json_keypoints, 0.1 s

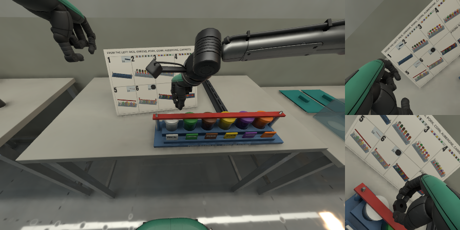R 494 -41 148, 0 -1 -100, 97 23 0, 23, tips 16 26 124, 24 63 125, 6 65 125, -10 43 56, -22 41 51. L 480 200 308, 0 1 -100, -100 0 0, 25, tips 16 -19 106, 16 -74 107, 6 -43 74, -10 -41 66, -22 -39 59. Base. Head -2 34. Camera 161 -3 411, 72 -3 -70, -4 -100 1
{"right": {"points": [493.9, -40.7, 268.0, 473.5, -46.2, 148.0, 515.1, -36.5, 148.0], "thumb": [15.7, 26.2, 124.2], "index": [23.7, 62.8, 124.9], "middle": [5.9, 65.0, 125.3], "ring": [-10.0, 43.4, 55.8], "little": [-21.8, 41.4, 51.3]}, "left": {"points": [481.0, 199.0, 427.9, 457.9, 199.7, 308.0, 503.0, 199.6, 307.8], "thumb": [16.0, -18.8, 106.2], "index": [16.5, -74.4, 107.3], "middle": [6.4, -43.5, 73.8], "ring": [-10.0, -40.7, 65.7], "little": [-21.6, -39.1, 59.4]}, "base": [0.0, 0.0, 0.000], "head": [-0.040, 0.602]}

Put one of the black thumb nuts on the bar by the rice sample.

{"right": {"points": [483.3, 10.9, 267.6, 470.1, 7.8, 147.6, 497.2, 14.8, 147.7], "thumb": [16.4, 41.9, 120.3], "index": [22.5, 55.7, 122.8], "middle": [6.3, 56.5, 122.1], "ring": [-10.2, 43.7, 55.6], "little": [-21.1, 40.5, 52.1]}, "left": {"points": [480.6, 198.8, 428.2, 457.2, 199.5, 308.3, 502.8, 199.5, 308.1], "index": [16.4, -75.2, 108.0], "middle": [6.4, -43.5, 73.9], "ring": [-10.0, -40.8, 65.4], "little": [-21.1, -39.3, 59.5]}, "base": [-0.1, -0.1, 0.000], "head": [-0.038, 0.600]}
